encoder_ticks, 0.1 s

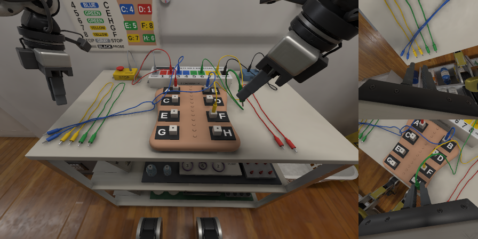R joints 127 58 -97 127 -68 77 21, 359 -144 184, 26 29 -92, 76 -65 1, 10. L joints 127 49 -122 95 -67 107 -1, 403 318 136, -27 22 -94, -63 -78 -1, 20. Torso joints 231. Base. Head 0 46. Camera 120 0 345, 70 0 -72, 0 -100 0
3491,2710,946,3493,1273,2919,2287,10,3499,2607,661,3129,1283,3262,2040,20,231,0,0,2048,2047,2570

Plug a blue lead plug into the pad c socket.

3456,2760,957,3526,1254,2838,2216,0,3476,2629,614,3123,1232,3302,1994,20,231,0,0,2048,2047,2570
